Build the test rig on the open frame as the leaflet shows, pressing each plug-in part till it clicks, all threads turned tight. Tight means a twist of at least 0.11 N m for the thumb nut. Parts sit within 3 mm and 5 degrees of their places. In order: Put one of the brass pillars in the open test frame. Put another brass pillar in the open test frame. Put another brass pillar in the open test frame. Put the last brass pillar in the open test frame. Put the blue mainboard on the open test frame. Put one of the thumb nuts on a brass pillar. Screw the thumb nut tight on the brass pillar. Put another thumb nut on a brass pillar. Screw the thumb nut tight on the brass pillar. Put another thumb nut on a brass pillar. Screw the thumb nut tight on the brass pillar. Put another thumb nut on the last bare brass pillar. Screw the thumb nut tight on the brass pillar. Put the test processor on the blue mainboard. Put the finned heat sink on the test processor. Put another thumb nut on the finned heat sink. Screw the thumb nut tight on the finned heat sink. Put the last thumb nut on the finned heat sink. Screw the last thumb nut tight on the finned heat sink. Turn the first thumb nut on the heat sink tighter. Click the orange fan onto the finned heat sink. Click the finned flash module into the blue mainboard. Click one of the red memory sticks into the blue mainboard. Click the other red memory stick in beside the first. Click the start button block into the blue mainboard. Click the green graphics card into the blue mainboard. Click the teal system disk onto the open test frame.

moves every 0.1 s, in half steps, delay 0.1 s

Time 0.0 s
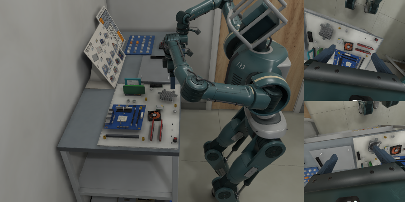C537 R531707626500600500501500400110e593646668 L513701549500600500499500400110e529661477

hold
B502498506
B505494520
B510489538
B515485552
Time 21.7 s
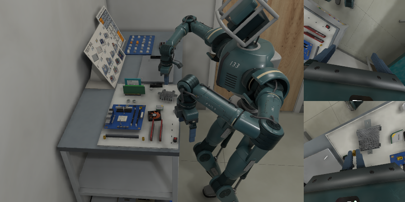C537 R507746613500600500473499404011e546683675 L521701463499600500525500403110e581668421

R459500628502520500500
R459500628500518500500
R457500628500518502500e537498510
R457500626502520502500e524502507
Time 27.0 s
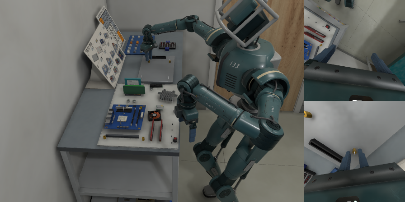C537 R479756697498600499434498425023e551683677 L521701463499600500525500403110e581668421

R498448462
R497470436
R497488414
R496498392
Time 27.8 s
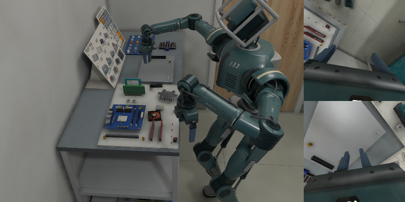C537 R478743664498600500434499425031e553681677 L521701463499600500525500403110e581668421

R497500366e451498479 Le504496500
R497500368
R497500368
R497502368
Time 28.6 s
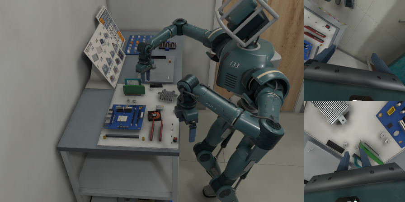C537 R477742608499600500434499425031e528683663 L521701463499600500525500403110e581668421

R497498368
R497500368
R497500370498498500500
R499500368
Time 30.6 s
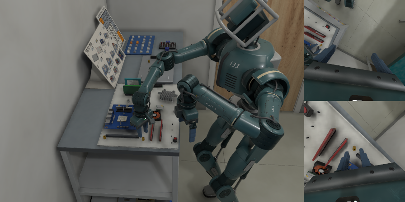C537 R475752511499600500435499424031e505690580 L521701463499600500525500403110e581668421

hold
hold
R500506500500500498500
R500516500
R502528500
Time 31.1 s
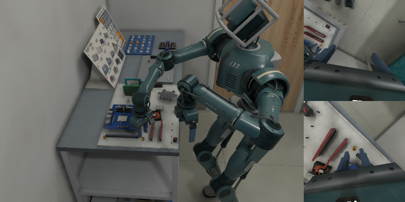C537 R475753511500600500435500424031e505691580 L521701463499600500525500403110e581668421

R500536500500498500500
R500532500
R500522500
R500510500
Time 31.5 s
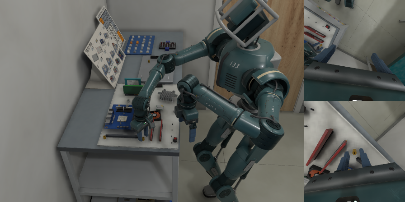C537 R475760511501600500435500424031e506694579 L521701463499600500525500403110e581668421

R500506500
hold
hold
R500498500500500500469
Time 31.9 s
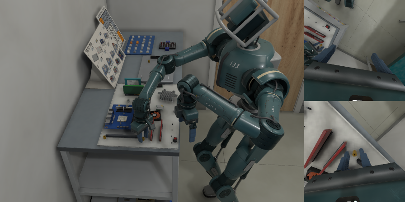C537 R475761511500600500435500424031e506695579 L521701463499600500525500403110e581668421

hold
hold
hold
hold
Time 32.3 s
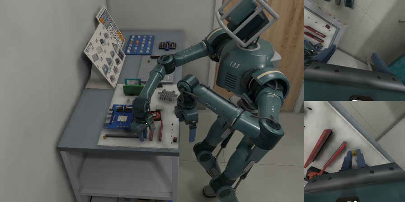C537 R475761511500600500435500424012e506695579 L521701463499600500525500403110e581668421

hold
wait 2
R500490500
R500476502
R503454510
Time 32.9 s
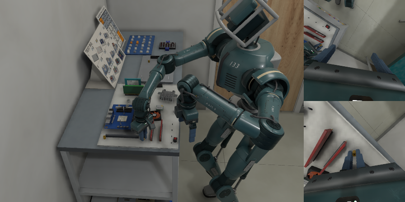C537 R475760511500600500435500424011e506694579 L521701463499600500525500403110e581668421

R505438524
R512440545
R517454565
R523474589
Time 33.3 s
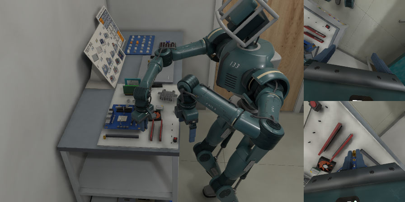C537 R477748518500600500435500424011e503689587 L521701463499600500525500403110e581668421

R528490607e490488617
R532498618e501492628
R534500622e511492626
R535502626
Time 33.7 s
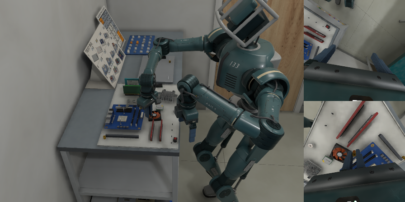C537 R483745541500600499436499424011e501686611 L521701463499600500525500403110e581668421

R535502626500502498500
R535500624
R535502626
R533502624
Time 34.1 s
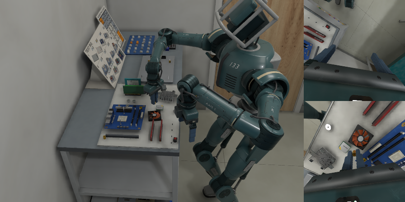C537 R491745568500600499435499424011e508685637 L521701463499600500525500403110e581668422

R533502626
R533502626
R535502626e601486595
R535500626
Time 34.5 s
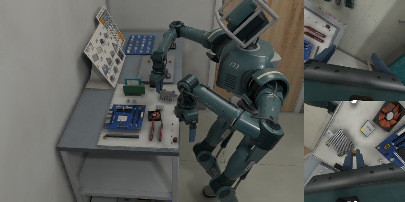C537 R498746594500600499435499424011e525684661 L521701463499600500525500403110e581668422

R535500624
R535502626
R532500622
R530500613
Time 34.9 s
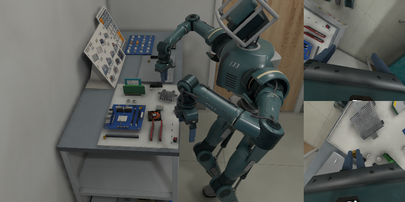C537 R505746620500600498435499424011e550682677 L521701463499600500525500403110e581668421

R527500597
R520504573
R515510553e546500508
R508516532
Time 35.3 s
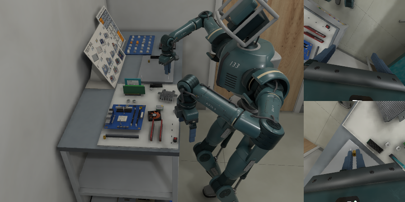C537 R511747639500600498435499424011e570679681 L521701463499600500525500403110e581668421

R503518514
R500514504
R500506500
hold
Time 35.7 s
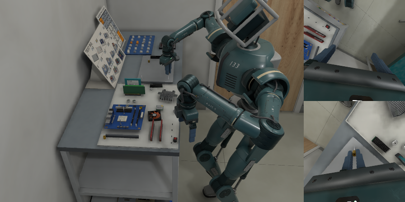C537 R511750642500600499435499424011e573680682 L521701463499600500525500403110e581668421

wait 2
R500506498
R500510498
R500510500
R500510500
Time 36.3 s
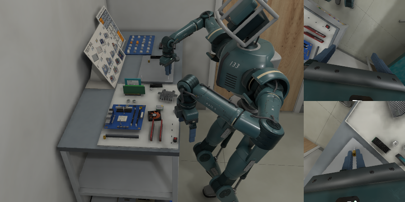C537 R511751641500600499435499424011e573679682 L521701463499600500525500403110e581668421

R500508500
R500508500
R500508500
R500508500
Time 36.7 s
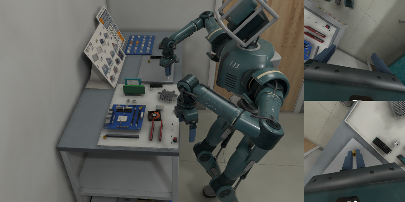C537 R511753642500600499435499424011e573679682 L521701463499600500525500403110e581668421

hold
hold
hold
R500504500
R500510500
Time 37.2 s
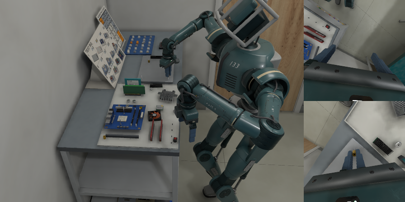C537 R511754641500600499435499424011e572679682 L521701463499600500525500403110e581668421

R500518500
R500522500
R500520500
R500514500
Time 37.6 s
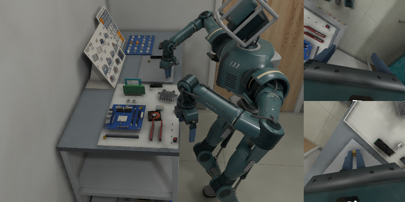C537 R511757641500600499435499424011e571679681 L521701463499600500525500403110e581668421

R500508500
R500504500
hold
hold
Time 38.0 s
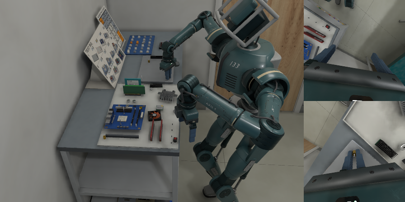C537 R511759641500600499435499424011e570679681 L521701463499600500525500403110e581668421

R500504500500498500512
hold
hold
hold
hold
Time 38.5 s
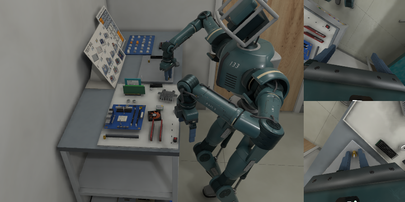C537 R511759641500600499435499424023e570679681 L521701463499600500525500403110e581668421

hold
R500490500
R500478500
R500462500
R500452500
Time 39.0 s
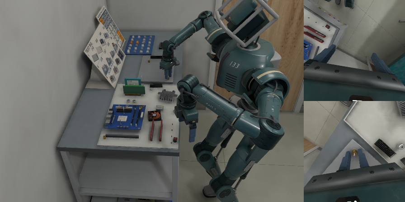C537 R511756641500600499435499424023e571679681 L521701463499600500525500403110e581668421

R500458500
R500472500
R500488500
R500496500
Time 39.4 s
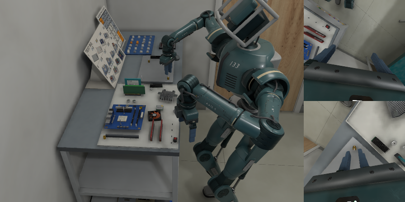C537 R511749642500600499435499424023e573679682 L521701463499600500525500403110e581668421

hold
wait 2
B502504504
B505510510
B508517518
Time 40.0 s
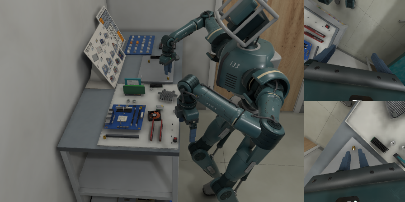C537 R511749640500600499436499423023e573679681 L522701462499600500526500403110e582668421

B512523524
B514529530
B516532533
B517534536
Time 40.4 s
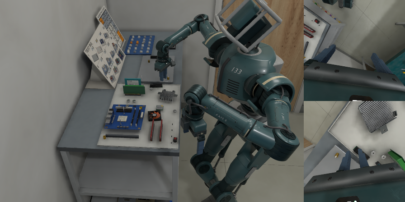C537 R502749621500600499442499419023e562679669 L527701444499600500533500406110e588668410

B517535537
B516534536
B516532534
B514528530
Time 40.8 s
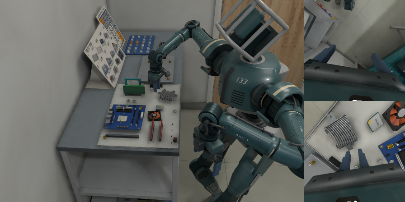C537 R492748593500600499451499413023e547679647 L536701420499600500543500410110e601668392

B512523525
B508517518
B505510511
hold
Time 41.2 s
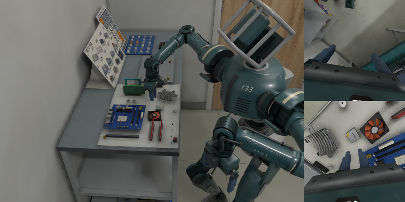C537 R488748575500600499457499410023e538679631 L543701405499600500549500413110e611668381

hold
hold
hold
hold
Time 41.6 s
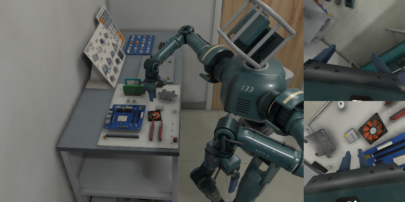C537 R488748575500600499457499410023e537679630 L543701405499600500549500413110e612668380

R492488492500506500508
R481476483500514500500
R464468464500528500500
R447468447500542500500
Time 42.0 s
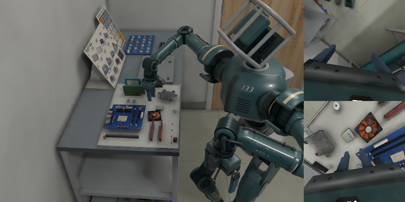C537 R486746573500600499453499412031e535679629 L543701405499600500549500413110e612668380

R428480430500558500500
R415492416500568500500
R409498409500574500500
R405500407500578500500
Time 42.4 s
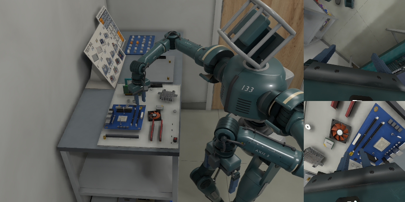C537 R469741557501600499419500442031e517681619 L543701405499600500549500413110e612668380

R405502405500580502500e411506405
R405502405500578502500e420502396
R405500405500578502500e428502386
R405500407500578502500
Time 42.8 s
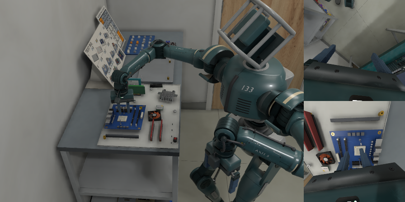C537 R449741537501600499400501496031e497683599 L543701405499600500549500413110e612668380

R411506415500572502500
R422512424500564502500
R439530441500550502500
R456546458500536502500
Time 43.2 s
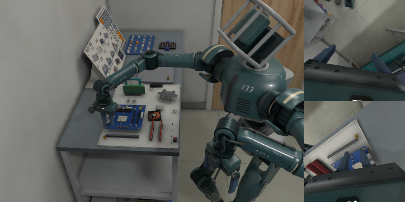C537 R431743519501600499410501544031e486685574 L543701405499600500549500413110e612668380

R475548479500522502500
R488536493500510502500
R494518500
R498508500
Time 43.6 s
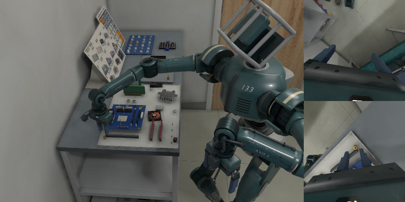C537 R426751515500600499417501556031e485688562 L543701405499600500549500413110e612668380

hold
hold
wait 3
R498508502
R498516502
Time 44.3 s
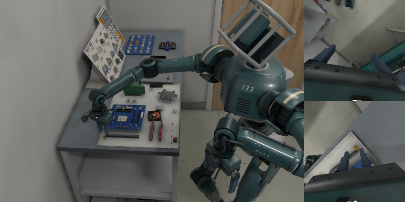C537 R426752515500600499417501556031e485689562 L543701405499600500549500413110e612668380

R498530502
R498538502
R498534502
R498522500
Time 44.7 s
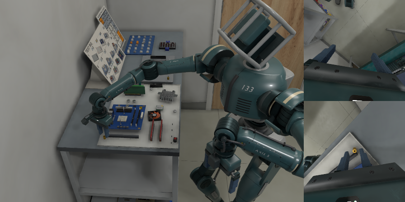C537 R426757516500600499417501556031e485692561 L543701405499600500549500413110e612668380

R500512500
hold
hold
R500500500502500500468
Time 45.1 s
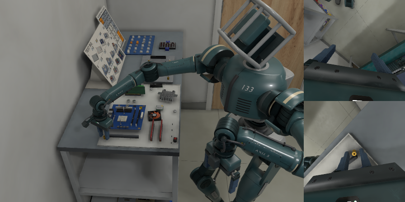C537 R425760516500600499417501556031e485693560 L543701405499600500549500413110e612668380

hold
hold
hold
hold
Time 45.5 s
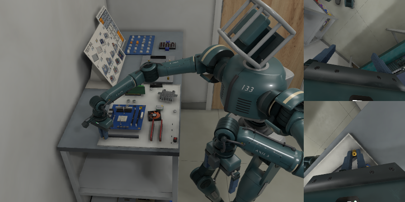C537 R425760515500600500417500556014e485693559 L543701405499600500549500413110e612668380

hold
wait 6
R500488502
R500472502
R502448504
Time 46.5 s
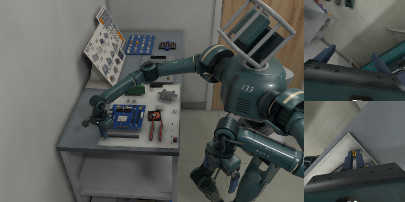C537 R425759516500600500417500556011e485693560 L543701405499600500549500413110e612668380

R505430512
R510422530498502500500
R517432551
R524454579
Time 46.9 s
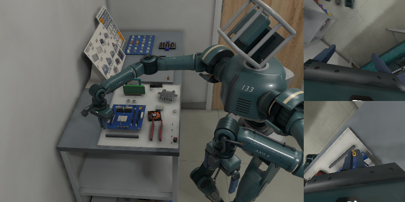C537 R427744520499600499418500557011e485687566 L543701405499600500549500413110e612668380

R531476600
R536492616
R539500624
R541502626502502498500
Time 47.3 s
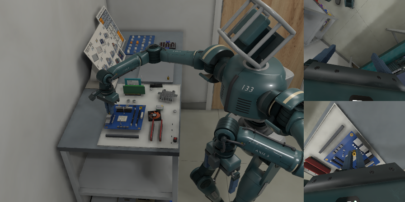C537 R434740542499600499418500557011e491684588 L543701405499600500549500413110e612668380

R541500626
R541500628
R541500628
R541500626
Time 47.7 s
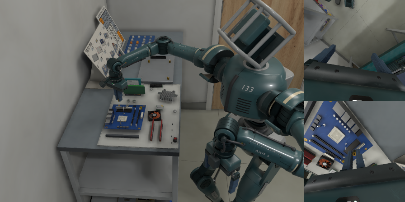C537 R443740569500600500418500558011e504683608 L543701405499600500549500413110e612668380

R541500626500502500500
R541500626
R541502628
R541502628e568496540
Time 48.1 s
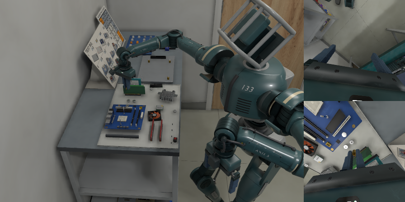C537 R452740596500600499419500558011e520680622 L543701405499600500549500413110e612668380

R541500628502502498500e564498533
R541500626e555500525
R541500626
R538502616
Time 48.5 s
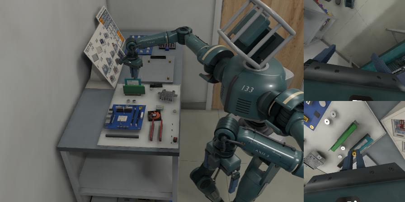C537 R459740620500600500419500559011e534679629 L543701405499600500549500413110e612668380

R533506602
R526524579
R519540557
R510538532
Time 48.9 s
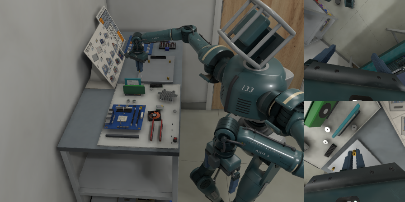C537 R467744643500600499419501559011e540679631 L543701405499600500549500413110e612668380

R503530514
R500516504
R500508500500502500500
hold
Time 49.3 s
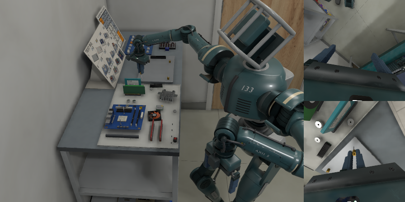C537 R468749646500600500419500559011e540679631 L543701405499600500549500413110e612668380

hold
hold
R502504498
R504508498
R504508500
